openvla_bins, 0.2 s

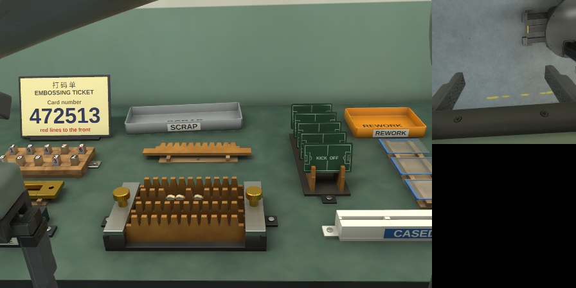R -210 131 386, 3 88 47, 100 -1 -5, 110. Camera 1239, -3 -88 -47

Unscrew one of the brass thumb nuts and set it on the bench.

128 128 128 128 128 128 248
